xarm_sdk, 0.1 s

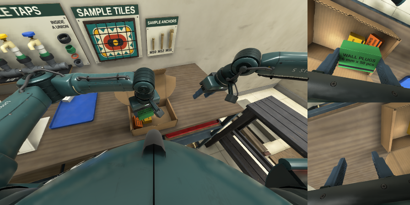R 445 -225 963, 26 22 -94, -27 95 14, 55. L 384 43 917, 16 7 -98, -42 91 0, 74. Base. Head 0 50. Camera 106 0 1314, 64 0 -77, 0 -100 0
right.set_servo_cartesian([445.1, -225.2, 962.9, 171.3, 17.6, -166.7])
right.set_gripper_position(425)
left.set_servo_cartesian([384.1, 42.7, 917.0, -179.9, 10.3, -155.3])
left.set_gripper_position(568)
base.move(0.0, 0.0, 0.0)
head.move(0.0, 49.9)

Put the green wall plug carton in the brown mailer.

right.set_servo_cartesian([445.1, -225.4, 962.9, 171.3, 17.6, -166.7])
left.set_servo_cartesian([386.1, -14.9, 901.0, -179.4, 10.1, -162.2])
left.set_gripper_position(533)
